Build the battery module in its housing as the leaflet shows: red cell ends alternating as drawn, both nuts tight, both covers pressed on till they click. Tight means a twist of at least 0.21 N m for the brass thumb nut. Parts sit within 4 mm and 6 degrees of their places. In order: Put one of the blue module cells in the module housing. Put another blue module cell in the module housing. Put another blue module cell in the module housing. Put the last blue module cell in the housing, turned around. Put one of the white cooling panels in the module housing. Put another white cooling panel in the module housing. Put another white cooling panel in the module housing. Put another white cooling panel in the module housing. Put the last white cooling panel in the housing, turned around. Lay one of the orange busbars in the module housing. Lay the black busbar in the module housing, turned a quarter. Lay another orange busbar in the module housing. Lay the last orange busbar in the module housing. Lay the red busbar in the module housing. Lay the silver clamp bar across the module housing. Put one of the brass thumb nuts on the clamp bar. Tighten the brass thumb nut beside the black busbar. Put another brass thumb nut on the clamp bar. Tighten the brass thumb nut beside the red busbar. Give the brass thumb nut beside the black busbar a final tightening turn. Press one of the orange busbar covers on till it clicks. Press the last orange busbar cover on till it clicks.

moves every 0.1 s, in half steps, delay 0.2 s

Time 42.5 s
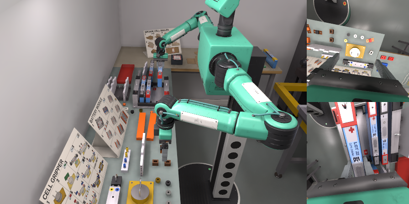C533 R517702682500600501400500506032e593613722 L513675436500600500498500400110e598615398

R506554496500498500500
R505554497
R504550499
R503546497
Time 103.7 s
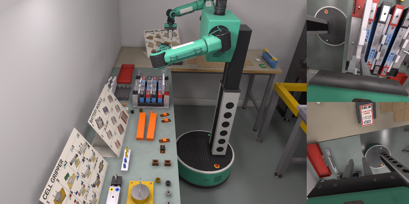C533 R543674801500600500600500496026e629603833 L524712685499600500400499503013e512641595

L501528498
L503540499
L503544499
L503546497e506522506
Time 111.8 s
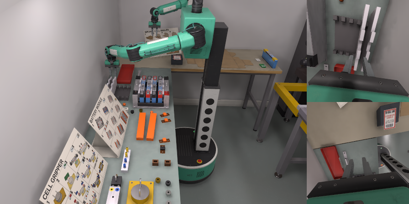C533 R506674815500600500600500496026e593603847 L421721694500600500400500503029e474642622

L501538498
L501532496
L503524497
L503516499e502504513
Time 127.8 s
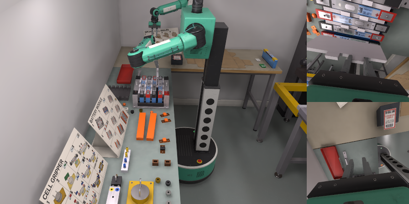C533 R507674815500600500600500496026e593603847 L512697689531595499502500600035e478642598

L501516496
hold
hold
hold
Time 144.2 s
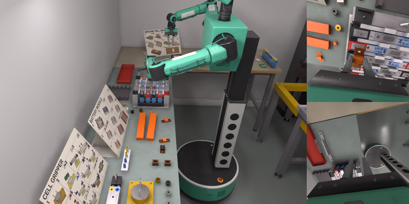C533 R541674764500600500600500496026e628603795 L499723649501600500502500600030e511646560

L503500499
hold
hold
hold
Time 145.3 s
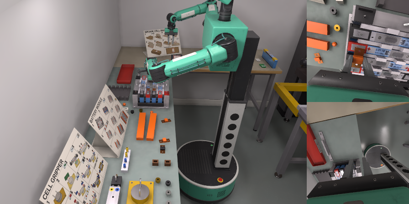C533 R541674764500600500600500496026e628603795 L499725649501600500502500600030e511646560

L503500497
L503504497
L502508494
L502508494
L501508496
L501510496
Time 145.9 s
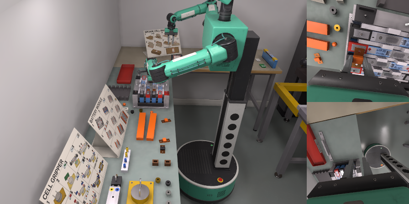C533 R541674764500600500600500496026e628603795 L499726648501600500502500600030e512647559

L501510498
L501508498501500503500
L501508498
L503508497
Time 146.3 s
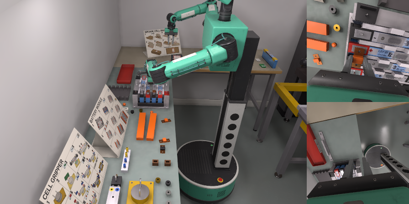C533 R541674764500600500600500496026e628603795 L499729648501600500502500600030e512648560

L503508497
L503508499
L503508499
hold
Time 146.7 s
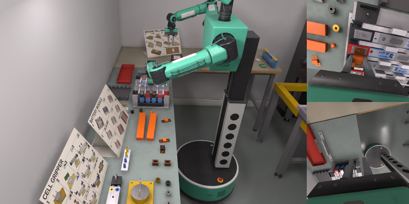C533 R541674764500600500600500496026e628603795 L499731648500600500502500600030e512650560

L503498499
hold
hold
hold
hold
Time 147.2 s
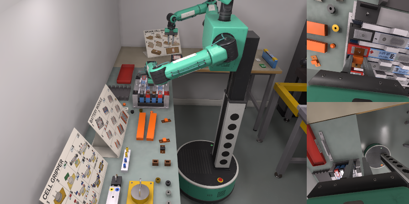C533 R541674764500600500600500496026e628603795 L499732648500600500502500600030e512650560

hold
L503498497500500500514
L503498497500500500511
hold
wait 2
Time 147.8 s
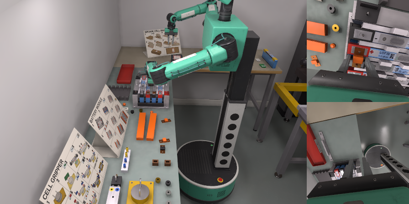C533 R541674764500600500600500496026e628603795 L499732648500600500502500600041e512650560

hold
L501486498
L501458498
L504438482500494500500
L511438442500480500500
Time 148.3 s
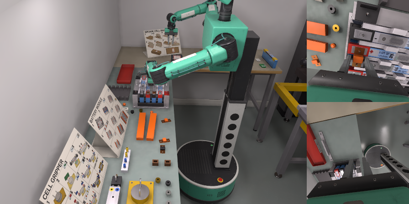C533 R541674764500600500600500496026e628603795 L499728648500600500502500600041e512648559

L517454404500468500500
L519476380501458498500
L519496372501454498500e538494384
L520506370500452500500e546492385
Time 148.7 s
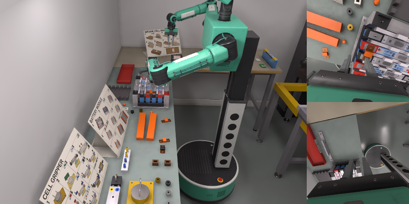C533 R541674764500600500600500496026e628603795 L502718631500600500481500598041e515643541

L522506370498452499500
L522506370499454497500
L521506372501454498500
L520506368500452500500
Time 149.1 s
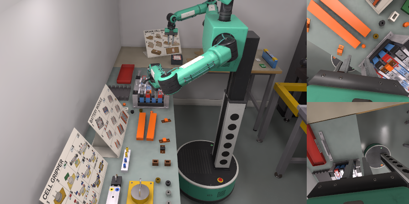C533 R541674764500600500600500496026e628603795 L505719607500600500452500588041e523642522

L520506370498454499500
L520506370498454499500e585472414
L520506370500452500500
L519506372500452500500
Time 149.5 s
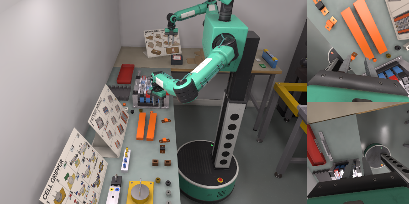C533 R542674764500600500600500496026e628603795 L510721580500600500426500567041e541640500

L521506372500454500500
L519504372500454500500
L519508372500454500500
L520518376500454500500
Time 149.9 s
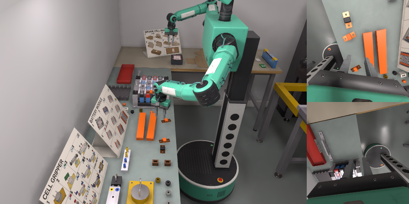C533 R541674764500600500600500496026e628603795 L514722553500600500407500537041e562633484

L519534386498458499500
L513556416498470499500
L507572446500480500500
L504566474500490500500
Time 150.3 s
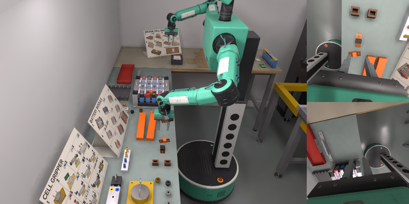C533 R542674763500600500600500496026e627603795 L519730526500600500400500504041e581628476

L504552489e480516508
L503530499e481506506
L502514501e491504503
hold
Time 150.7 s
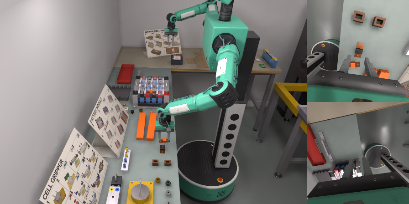C533 R541674763500600500600500496026e627603795 L519741522500600500400500499041e578630477

hold
hold
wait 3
L501498503
hold
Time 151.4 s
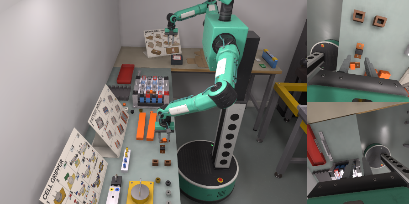C533 R541674763500600500600500496026e627603795 L519742522500600500400500499041e578631477

hold
L502500501
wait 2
L501516498
L498540499500502500500
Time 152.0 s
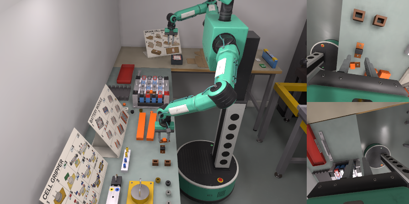C533 R541674763500600500600500496026e627603795 L519742523500600500400500499041e578631477

L498554499500504500500
L496554499
L498544499500502500500
L502536501
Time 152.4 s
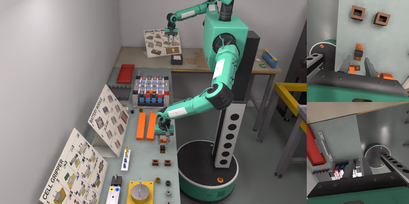C533 R541674763500600500600500496026e627603795 L518751523500600500400500501041e573636480

L503526499
L503520499
L503510499
hold
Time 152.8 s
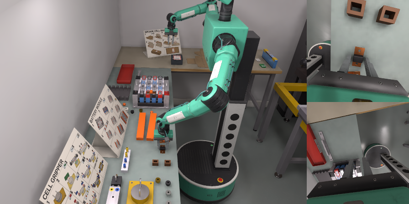C533 R541674763500600500600500496026e627603795 L518758522500600500400500502041e571639482

hold
L502498501500500500476
hold
hold
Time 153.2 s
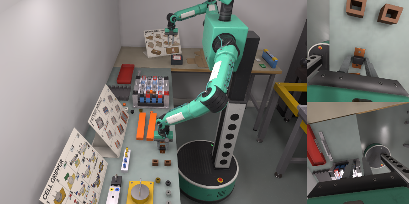C533 R541674763500600500600500496026e627603795 L518759522500600500400500502041e571640482

hold
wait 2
L501468498
L501434498
L502400501
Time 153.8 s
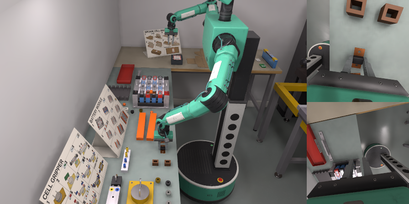C533 R541674763500600500600500496026e627603795 L518757522501600500400501502030e572639481

L503380505500498500500
L497372516500494500500
L491378533500488500500e518464489
L481400563501478498500e482482503
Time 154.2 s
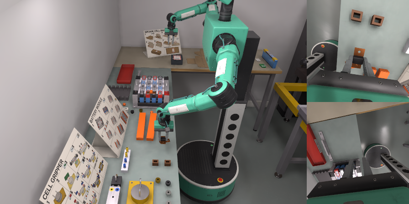C533 R542674763500600500600500496026e627603795 L518733524500600500400500500030e580629476

L472426590501468498500e448502517
L465460613501462498500
L462486620500458500500
L461496624500456500500
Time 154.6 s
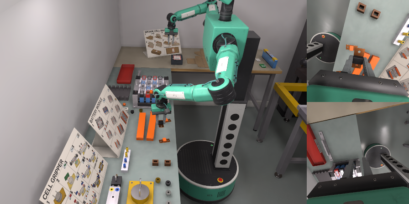C533 R541674763500600500600500496026e627603795 L512717541500600500402500478030e571628479

L463496625502456501500e396536565
L464496623502456501500
L463496625502456501500
L463498625500456500500
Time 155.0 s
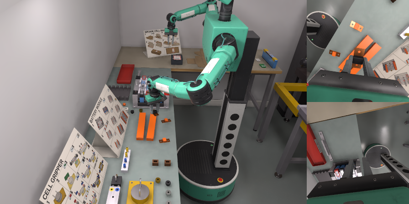C533 R541674763500600500600500496026e627603795 L504717564500600500412500452030e555635488

L463498625500456500500
L462496622502456501500e423530599
L462496620501456503500e428522605
L462496620501456503500
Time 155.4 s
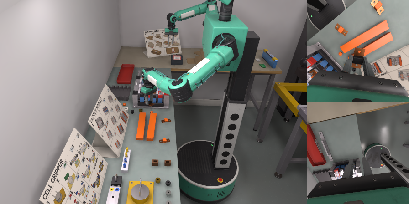C533 R541674764500600500600500496026e628603795 L495717591501600500432500426030e536643506

L464496621502456501500
L464496623502456501500
L462496620500456500500
L463498618500458500500e465512625
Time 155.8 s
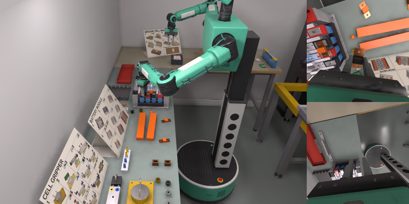C533 R541674764500600500600500496026e628603795 L486717617500600500460500408030e522648529

L464502616501458503500e472506623
L471518594501466503500
L481534565501476503500
L491538528501488503500
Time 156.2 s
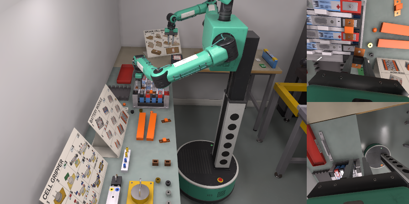C533 R541674764500600500600500496026e628603795 L477717643500600500490500401030e514651554

L498532506
L500520494
hold
hold
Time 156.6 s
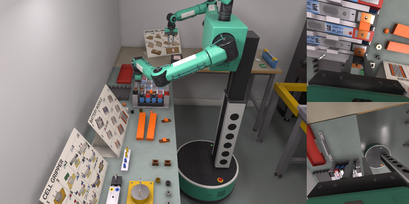C533 R541674764500600500600500496026e628603795 L475725649500600500498500400030e514656565

L503498499
hold
hold
hold
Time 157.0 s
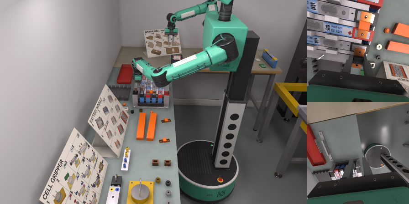C533 R541674764500600500600500496026e628603795 L475726649499600500498500400030e514656565

hold
L503496497
L504496495
hold
L501498496
hold
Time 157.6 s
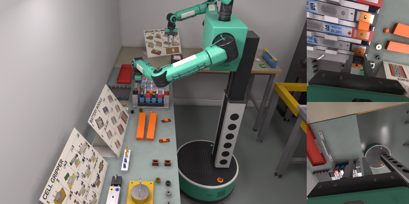C533 R541674764500600500600500496026e628603795 L475725648499600500498500400030e514656565

hold
L503500499
L502504501501500498500
L500508500499500497500
L500508500
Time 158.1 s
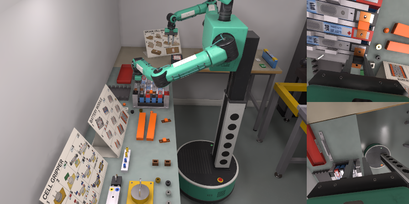C533 R541674764500600500600500496026e628603795 L475726648500600500498500400030e515656565

L501510498
L503510499501500498500
L503510499
L503508499500500500500
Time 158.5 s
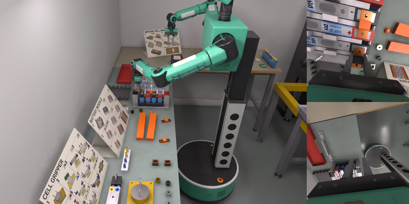C533 R541674764500600500600500496026e628603795 L475729649501600499498499400030e515657567

L501508496
L501510496
L501510498
L501510498
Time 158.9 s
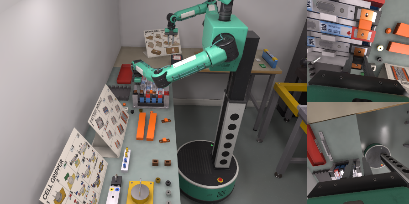C533 R541674764500600500600500496026e628603795 L475731649502600499498499400030e515658567

L501506498
L501498498
hold
hold
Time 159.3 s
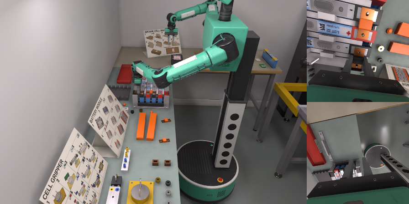C533 R542674764500600500600500496026e628603795 L475732649501600499498499400030e516659568

hold
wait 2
L501498498500500500514
L501498498500500500511
hold
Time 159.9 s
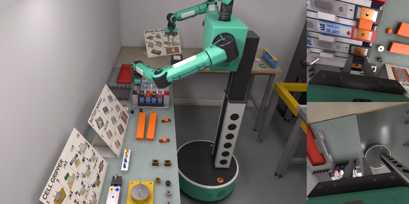C533 R542674764500600500600500496026e628603795 L475732649502600499498499400031e516659568

hold
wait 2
L503494497
L503476497
L503452497
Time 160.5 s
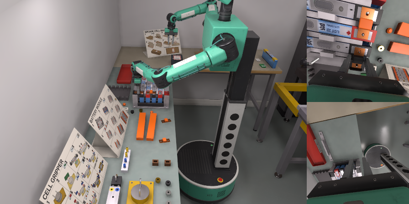C533 R541674764500600500600500496026e628603795 L475732649502600499498499400041e516659568

L520440477500496500500
L543442451500492500500
L566462427500490500500
L579486414500486500500e520502401
